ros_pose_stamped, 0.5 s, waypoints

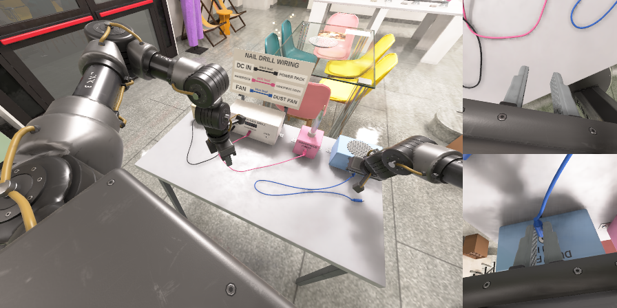R 731 -118 879, 50 8 -86, -15 99 0, 11. L 428 291 974, 14 -8 -99, -50 -87 0, 32. Camera 114 45 1474, 52 37 -77, 58 -81 0
right_pose: {position: {x: 0.7312, y: -0.1185, z: 0.8792}, orientation: {x: -0.075, y: 0.963, z: 0.020, w: 0.260}}
right_gripper: {position: 0.0106}
left_pose: {position: {x: 0.4283, y: 0.2906, z: 0.9736}, orientation: {x: 0.963, y: -0.258, z: 0.081, w: 0.020}}
left_gripper: {position: 0.0321}

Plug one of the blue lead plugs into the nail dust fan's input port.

right_pose: {position: {x: 0.7348, y: -0.1183, z: 0.8780}, orientation: {x: -0.073, y: 0.963, z: 0.019, w: 0.260}}
right_gripper: {position: 0.0000}
left_pose: {position: {x: 0.4276, y: 0.2903, z: 0.9740}, orientation: {x: 0.963, y: -0.258, z: 0.081, w: 0.020}}
